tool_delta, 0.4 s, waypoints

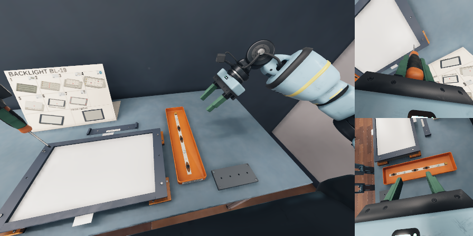R 113 277 365, -64 76 -11, -18 -1 98, 62. L -502 268 254, 0 100 0, -82 0 57, 29. Base. Head -10 45. Camera 492, 0 70 71, 100 0 0

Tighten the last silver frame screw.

R500500500500500500500 L517526507500500500471 B500500500
